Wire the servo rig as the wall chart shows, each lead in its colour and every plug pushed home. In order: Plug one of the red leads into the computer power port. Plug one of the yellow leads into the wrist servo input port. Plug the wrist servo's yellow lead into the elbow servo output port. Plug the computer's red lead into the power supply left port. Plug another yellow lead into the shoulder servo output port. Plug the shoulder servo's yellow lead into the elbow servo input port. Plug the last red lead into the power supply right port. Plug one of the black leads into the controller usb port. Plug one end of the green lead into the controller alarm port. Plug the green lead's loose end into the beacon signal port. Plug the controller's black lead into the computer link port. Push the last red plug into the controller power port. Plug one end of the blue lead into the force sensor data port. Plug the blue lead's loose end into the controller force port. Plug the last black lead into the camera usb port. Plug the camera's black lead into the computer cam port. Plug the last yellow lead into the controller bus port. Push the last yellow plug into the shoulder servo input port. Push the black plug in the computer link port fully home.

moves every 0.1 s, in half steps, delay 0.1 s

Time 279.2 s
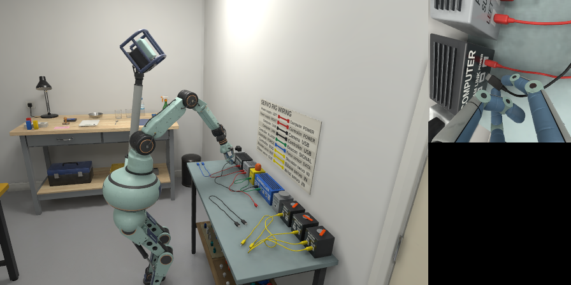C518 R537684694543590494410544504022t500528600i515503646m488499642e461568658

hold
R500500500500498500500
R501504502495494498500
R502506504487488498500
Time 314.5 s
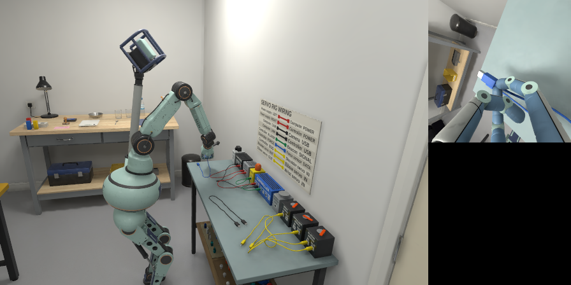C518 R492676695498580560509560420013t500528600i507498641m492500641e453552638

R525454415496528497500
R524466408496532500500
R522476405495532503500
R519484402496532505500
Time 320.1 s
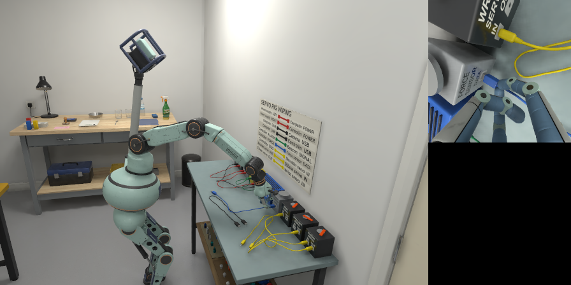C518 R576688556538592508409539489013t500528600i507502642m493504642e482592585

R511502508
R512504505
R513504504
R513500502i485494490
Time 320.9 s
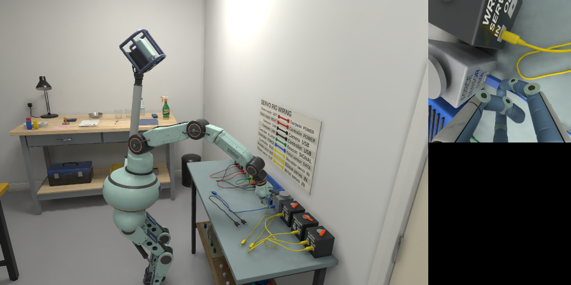C518 R578688557538592508409539489016t500528600i508505643m494508642e482594585

R512500510
R512502505
R513504502
R514502502
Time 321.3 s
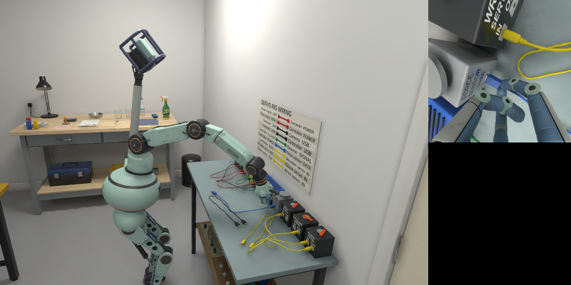C518 R578688557538592508409539489016t500528601i508506643m494508642e483594586

R514500502
R512498505
R508496507
R509500509
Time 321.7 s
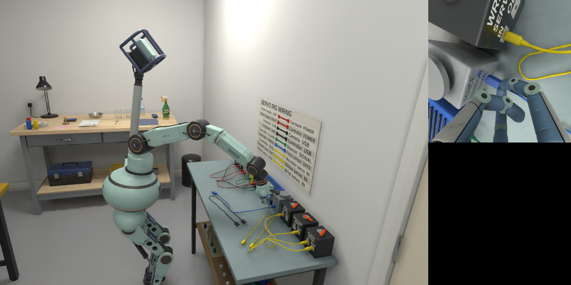C518 R578687557538592508409539489015t500528601i508505643m494507642e483594585

R511502508
R513504507
R513506504
R513504504
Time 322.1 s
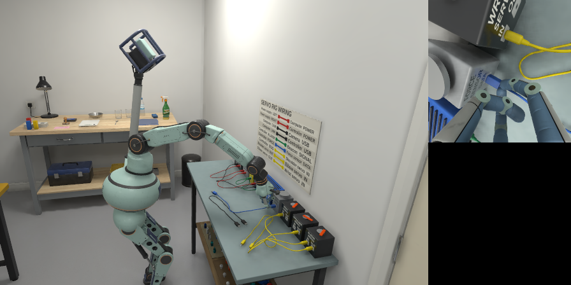C518 R579688557538592508409539489016t500528601i508505643m494507642e483595586

R513502504
hold
R512502505
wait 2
R509502504
R505502502
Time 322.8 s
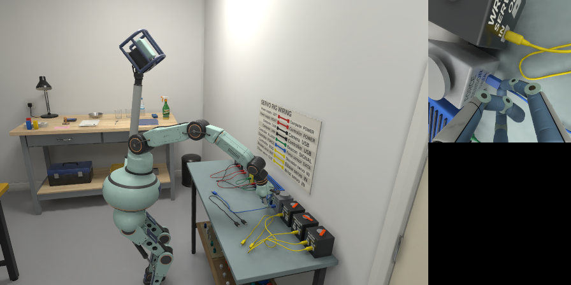C518 R579688557538592508408539489016t500528601i508506643m494508642e483595586

R501502502
R496502502
R496502500
R495500498
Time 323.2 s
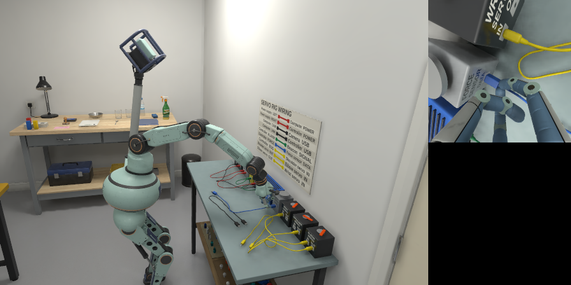C518 R578688557538592508409539489013t500528601i508502642m494504641e482593586

R495500498
Rt500500499
R497500499i486499492m513497492
hold
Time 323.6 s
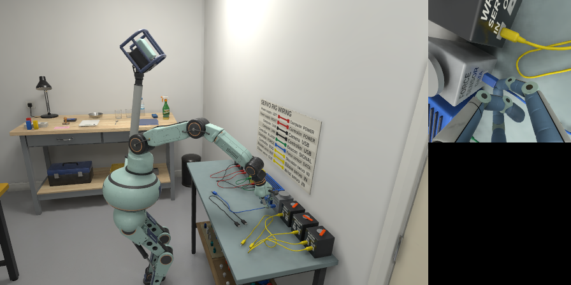C518 R577688557539592508409540488012t500528600i506499641m493500641e482592585

hold
Rt500500501i507504502m494504502
Ri509505500m492505500
Rt500500502i508505499m492505499
Ri511507502m489507502
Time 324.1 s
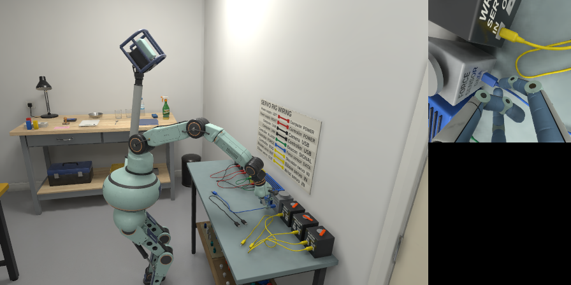C518 R576688557539592508409540488019t500528601i512502641m488504641e482592585

Ri506506504m494505504
Ri502504504m499503504
Rt500500498i499502503m502501503
Ri498501502m502500502
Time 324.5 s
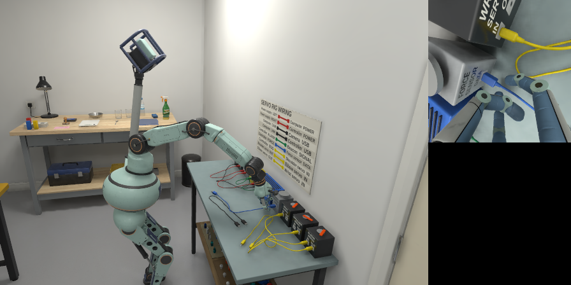C518 R576688557539592508409540488030t500528602i518509645m482509645e482592585

hold
Rm501500501
Rt500500501
hold
R498496501t500500502
R487474500498496501500
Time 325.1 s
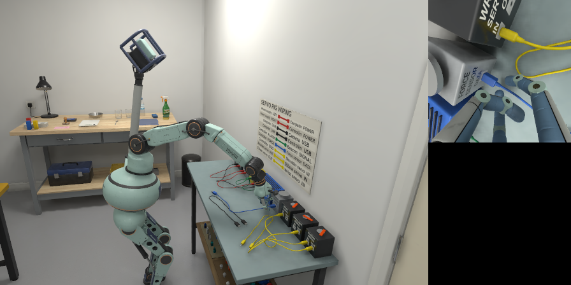C518 R576688557539592508409539488029t500528601i517509646m483509647e482592585

R473454501499490503500
R465456507497480504500
R464472514494470505500
R466482518494466505500
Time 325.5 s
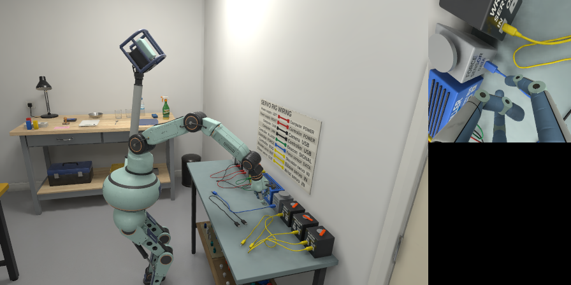C518 R570680558536593510410538477028t500528603i517509646m484509647e479584586

R469486518494464505500
R465488519495464507500
R463490519497464506500
R462494522497464508500
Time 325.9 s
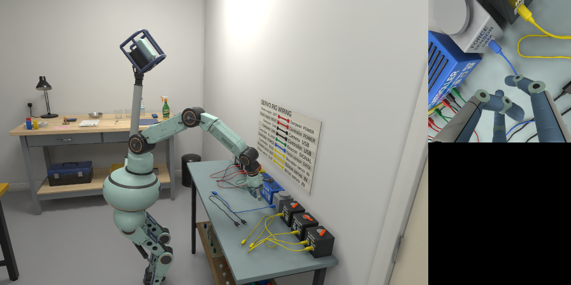C518 R562677563529595515418532452028t500528603i517509646m484509647e476579588

R460494523499464507500
R460496523499464507500
R459496521501464506500
R460498523501464506500
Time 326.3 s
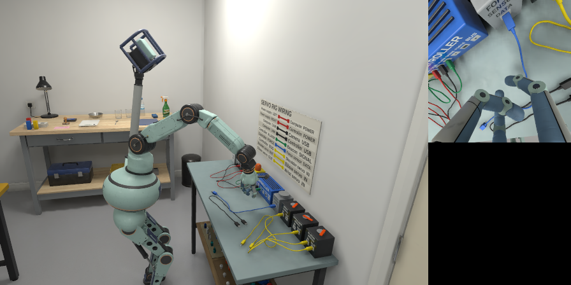C518 R554676568519596520433528431028t500528603i517509646m484509647e474574589

R460500523503464505500
R458498524503464505500
R457498522505464504500
R458500524505464504500
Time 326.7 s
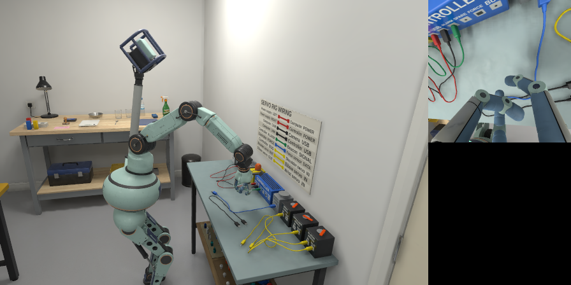C518 R544676573509596526454527415028t500528603i517509646m484509647e472571591

R458500524505464504500
R460502523506464503500
R460504523509464504500
R462506522509464504500
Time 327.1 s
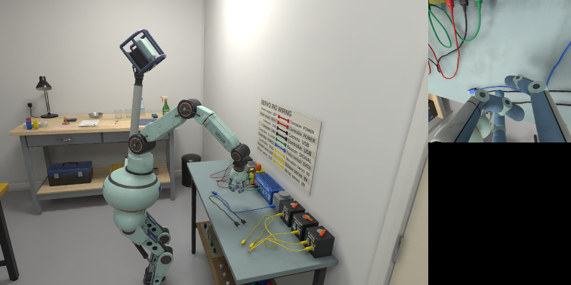C518 R535676579499595531478530407028t500528603i517509646m484509647e470569592

R464508521511464503500
R464508521511466503500
R465510520511466503500
R467514519513466502500
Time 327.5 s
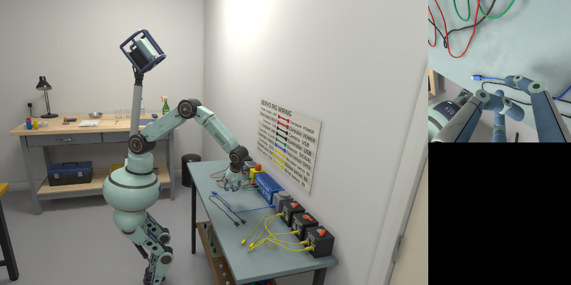C518 R526677584488592537503537407028t500528603i517509646m484509647e470569592

R466516518514466502500
R468518517514466502500
R471520518514466502500
R474520516516468501500
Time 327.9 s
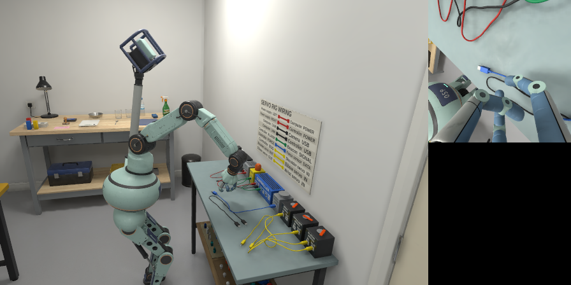C518 R518681588477588541527547416028t500528603i517509646m484509647e472571592

R475522513518470500500
R477522512516472501500
R481522512514476502500
R487518509512482501500
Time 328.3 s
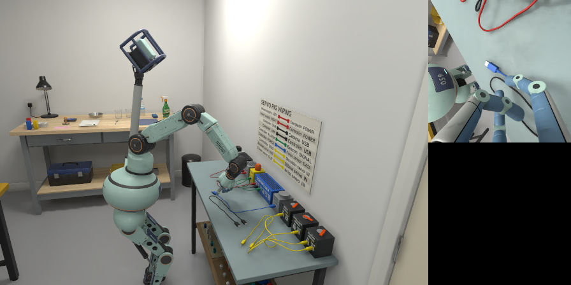C518 R513686591467583546544556430028t500528603i517509646m484509647e475575591

R491514505509486500500
R495508503
R498502501
hold
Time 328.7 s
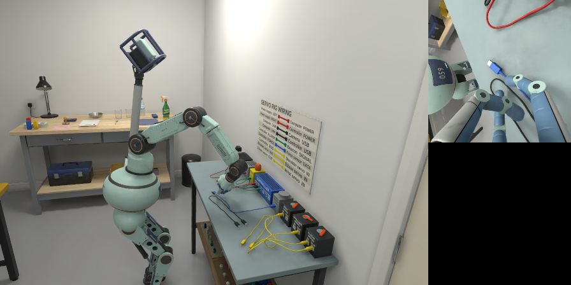C518 R511688592463580547549560437028t500528603i517509646m484509647e477579591

hold
R488500524
R477500546
R478508548501500502500
R483518536
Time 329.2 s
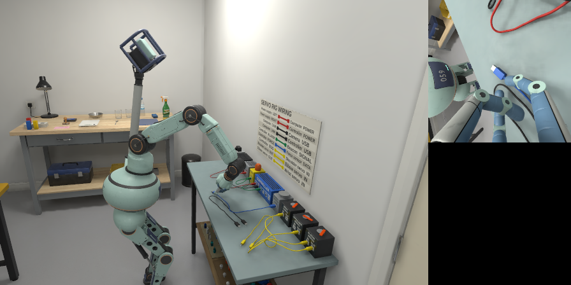C518 R509688597463580547549560437028t500528603i517509646m484509647e476576594

R490522519
R497520504
R505516493
R512510485
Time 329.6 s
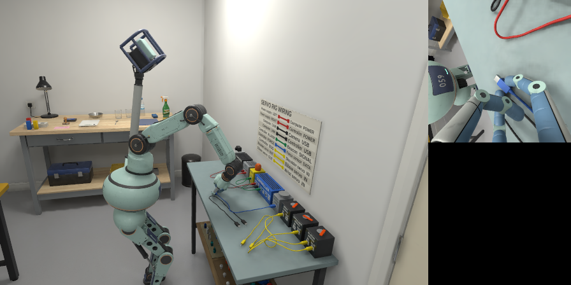C518 R506692602462580547549561437028t500528603i517509646m484509647e477577595

R517504480
R517500480
R509500486
hold
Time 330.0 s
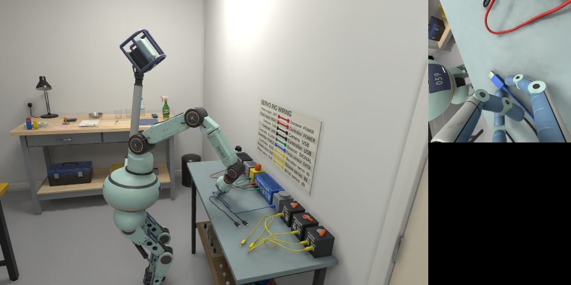C518 R509693598462579548549561437028t500528603i517509646m484509647e479580593

R497498506
R490496512
R493498508
R497500504
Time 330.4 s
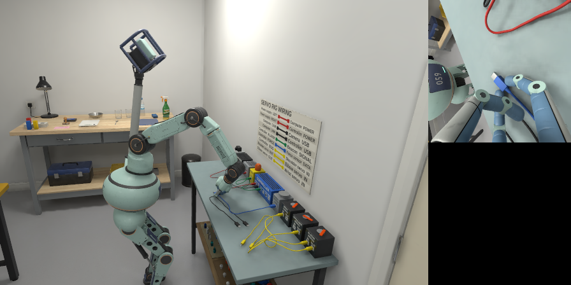C518 R509693599463580548549561437028t500528603i517509646m484509647e478579594

hold
hold
R504500495
R509500491
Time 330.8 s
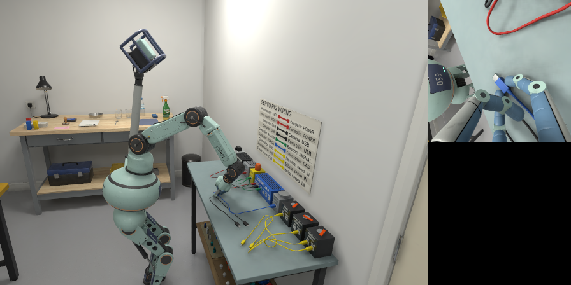C518 R508693599462580548549561437028t500528603i517509646m484509647e478579594

R511500490
R509500491
R506500495
hold
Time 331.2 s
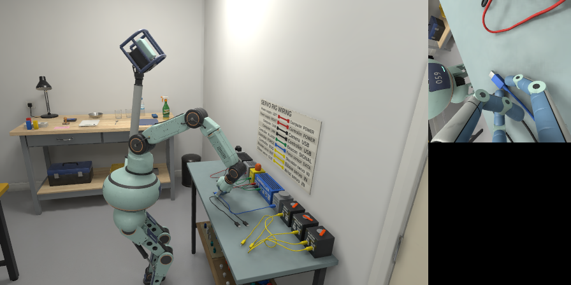C518 R510693597462580548549561437028t500528603i517509646m484509647e479581593

hold
R501500502
hold
R501500502
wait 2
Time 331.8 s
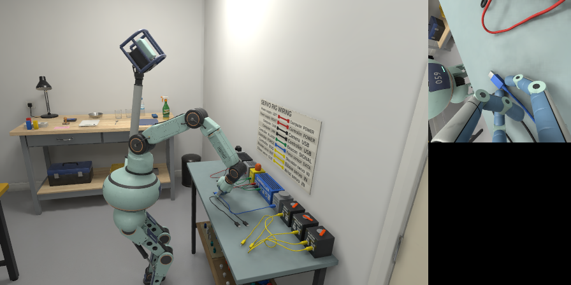C518 R511693598462580548549561437028t500528603i517509646m484509647e479581593

hold
hold
R500502500
R500504500
R500506500
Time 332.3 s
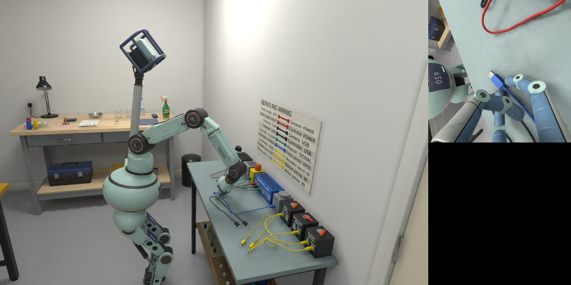C518 R511693598462580548549561437028t500528603i517509646m484509647e479581593

R500506500
R500506500m499502500
Ri500502501m499503501
Ri499504502m499505501
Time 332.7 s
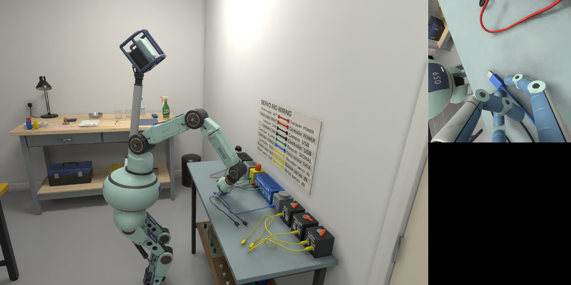C518 R511694597463580548549561437027t500528603i517508646m484508646e479582593

Ri500506503m499507502
Ri500507503m499509502
Ri501509502m499510502
Ri492500501m509500501
Ri482491490m516493493
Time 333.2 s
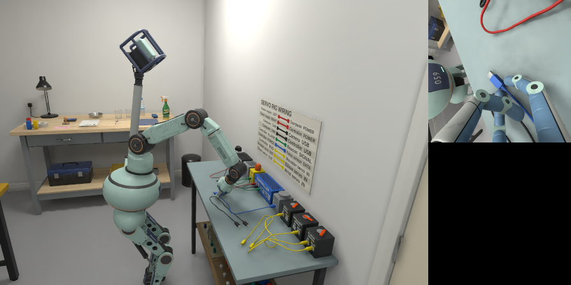C518 R511694598463580548549561437028t500528603i516509647m483509647e479582593

Ri483492490m515494493
Ri488493491m510495494
Ri489498494m510499496
Ri489499494
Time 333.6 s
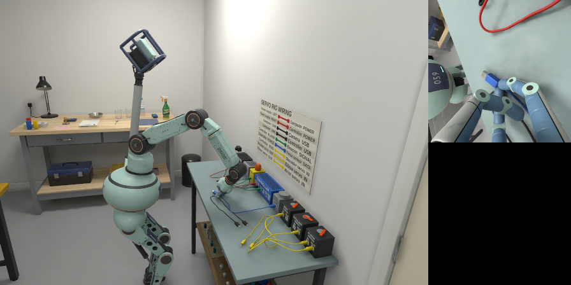C518 R511694598462580548549561437014t500528603i506502643m490504645e479582593

Ri489498494m510499495
Rm511498495
hold
hold
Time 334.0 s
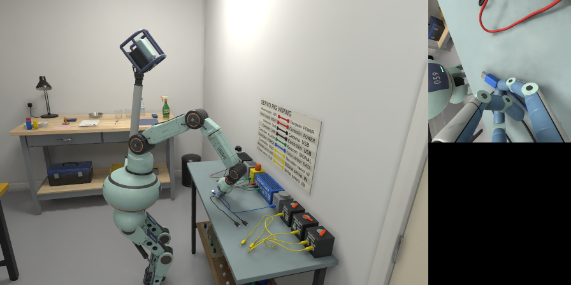C518 R511694598462580548549561437014t500528603i505502642m490504645e479582593

Rt500500498i486493489m516492489
hold
Rt500500499i485495489m516494490
Rt500500501i485499491m516498492
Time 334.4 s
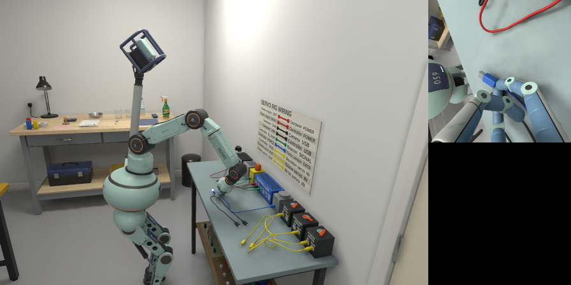C518 R511694598462580548549561437013t500528601i506498641m491500644e479582593

hold
hold
Rm516499491
hold
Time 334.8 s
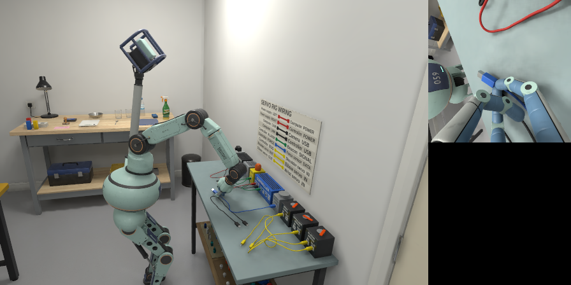C518 R511694598462580548549561437013t500528602i505498641m491500644e479582593

hold
hold
R502478499498508496500
R505456497497518495500
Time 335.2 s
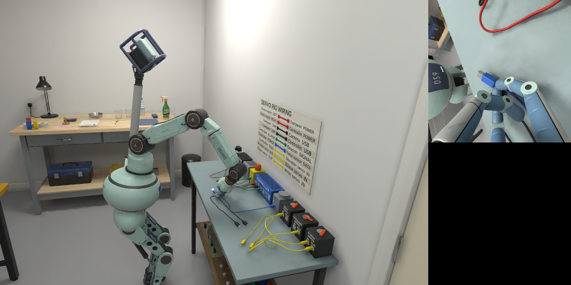C518 R511694598462580548549561437013t500528602i505498641m491500644e479582593

R509450495498526492500
R509456495497530490500
R512460496497534490500
R512460496497534490500
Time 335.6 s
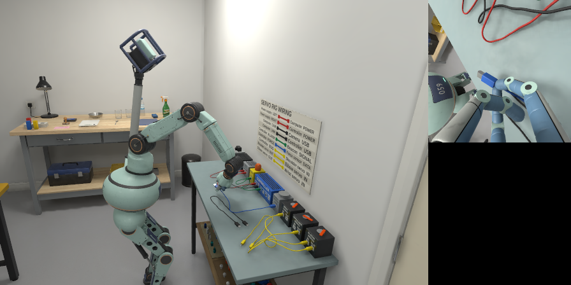C518 R513685597476583551540556428013t500528602i505498641m491500644e473572593

R511460494497534490500
R513462495497534490500
R518466495499534489500
R521472493499536489500
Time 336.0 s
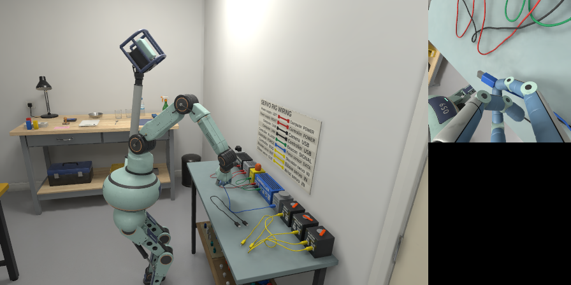C518 R516676596497585553524552418013t500528602i505498641m491500644e465562594

R526476493498536492500
R529480491498534492500
R536484490500534491500
R539488489501536493500
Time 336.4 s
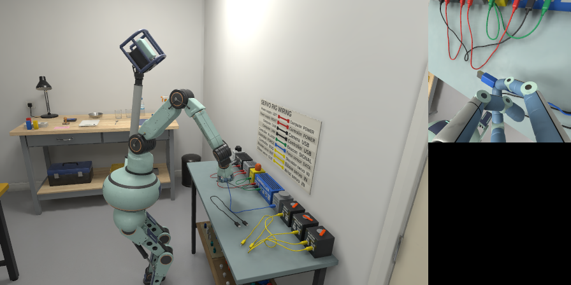C518 R523671594517585550504550413013t500528602i505498641m491500644e459556595

R544492488501536493500
R546496489501534493500
R548500488501536493500
R549502486501536493500
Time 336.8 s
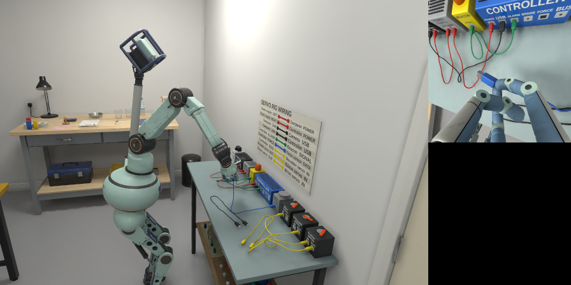C518 R532669591533584544484551415013t500528602i505498641m491500644e459555596

R549504486503536494500
R548508488504536495500
R546512489504536495500
R546514489504536495500
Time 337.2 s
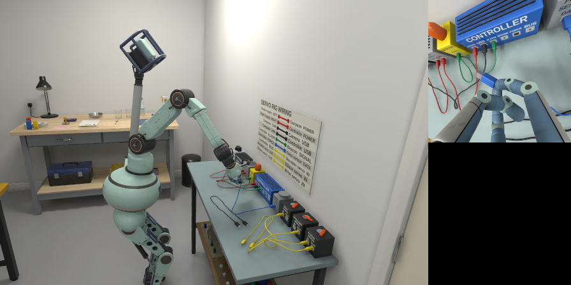C518 R544670588547581534463553424013t500528602i505498641m491500644e461557597

R543520491505534497500
R541524492506536499500
R540528490504536500500
R535530493505534502500
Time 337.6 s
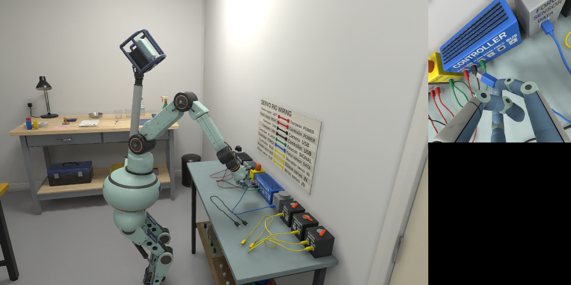C518 R554674585556579523445557439013t500528602i505498641m491500644e465561597

R527530495507536501500
R521530496508534503500
R512526498506530503500
R508522498504526503500
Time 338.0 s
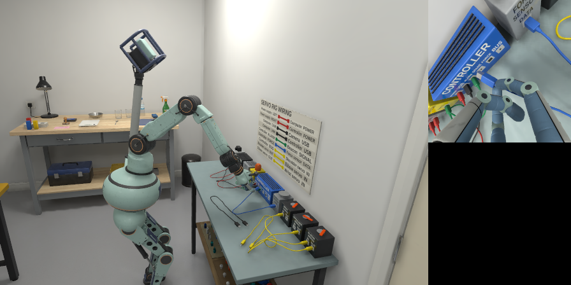C518 R560681584560579512430559459013t500528602i505498641m491500644e470566599

R504516500504520503500
R500512500504514503500
R500506500501508502500
hold
